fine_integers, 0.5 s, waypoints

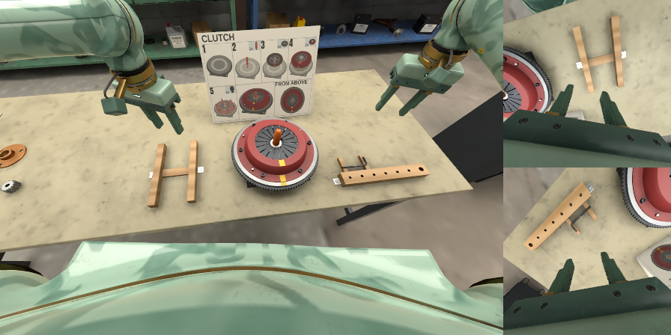R 503 -374 209, 1 0 -100, 31 95 0, 50. L 424 220 209, 0 -1 -100, 31 95 0, 50. Base. Camera 128 1 529, 49 1 -87, 2 -100 0
50277,-37370,20879,4917,30961,15,5046,42389,21973,20900,4894,30993,-85,5029,0,0,0

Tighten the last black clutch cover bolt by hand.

done
